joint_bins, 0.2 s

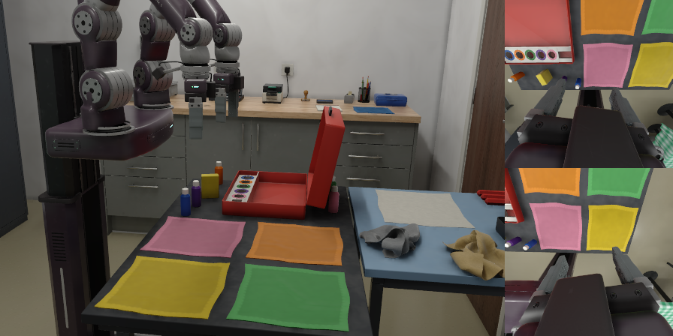R joints 16 -5 14 127 0 44 -27, 308 -258 352, -1 0 -100, 20 -98 0, 85. L joints -35 13 7 114 0 47 23, 340 -5 344, 0 0 -100, -21 -98 0, 85. Torso joints 813. Base. Camera 569 -1372 586, -11 95 -28, 99 12 1

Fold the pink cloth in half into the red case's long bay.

123 131 137 135 128 109 106 221 127 129 136 136 129 110 102 221 128 128 128 128
